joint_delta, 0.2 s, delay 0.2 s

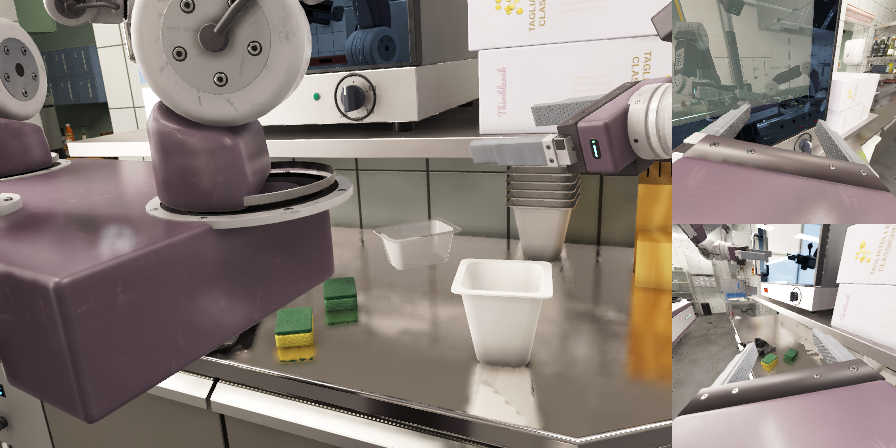R joints 56 56 98 57 98 8, 384 -278 378, 38 92 -12, 90 -35 25, 94. L joints 28 2 143 116 68 17, 480 167 569, 88 -47 -7, -47 -85 -26, 110. Torso joints 891. Camera -227 -468 469, 78 56 -28, 56 -82 -8

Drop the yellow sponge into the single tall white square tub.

R388485646608305470500 L501500499499500501500
